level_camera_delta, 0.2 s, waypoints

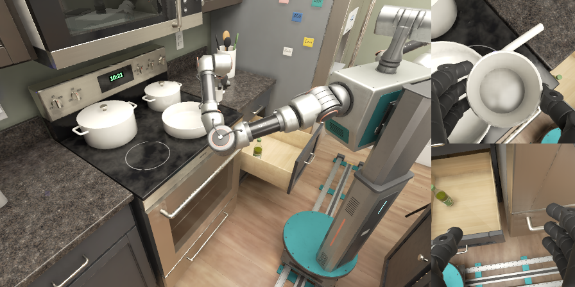R 793 676 1401, -54 71 46, 65 0 76, 99, tips 0 -59 145, 23 58 147, 0 57 146, -23 57 147. L -4 550 1133, -13 78 61, 98 1 20, 75, tips 0 48 145, 23 -43 146, 0 -45 147, -23 -40 146. Base. Camera 1657, 0 62 78, 100 0 0

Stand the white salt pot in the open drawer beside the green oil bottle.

R500499499500501500501t500500500i500500501m500500500r500500500 L500499498500499499486t500486499i500509499m500506500r500508499 B507489504
